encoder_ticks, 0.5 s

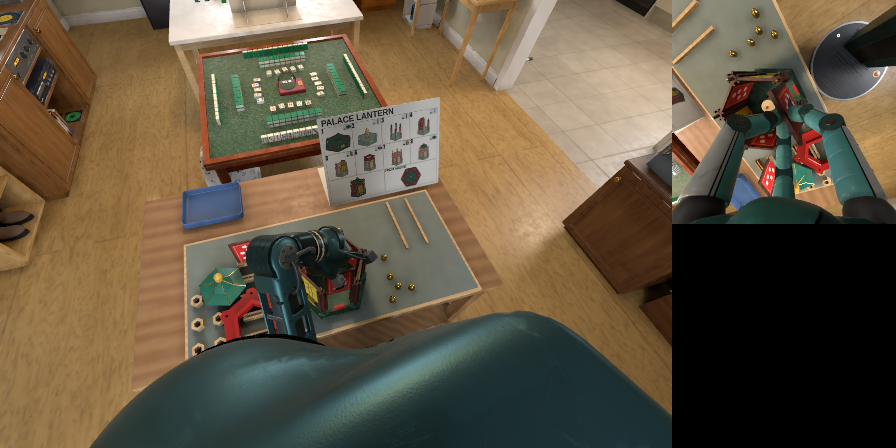R joints 22 2 132 -47 -101 -147, 312 -217 254, -8 -23 -97, -16 96 -21, 1, tips 0 -7 151, 11 6 153, -6 3 151. Torso joints 812. Base. Head -37 57. Camera 86 -42 893, 44 -33 -84, -60 -80 0
2295,2069,3551,1509,904,379,1,0,-7,151,11,6,153,-6,3,151,812,0,0,2048,1628,2697

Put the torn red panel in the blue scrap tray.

2267,2199,3563,1444,817,412,7,0,7,143,-11,-6,138,14,-7,138,812,0,0,2048,1628,2697
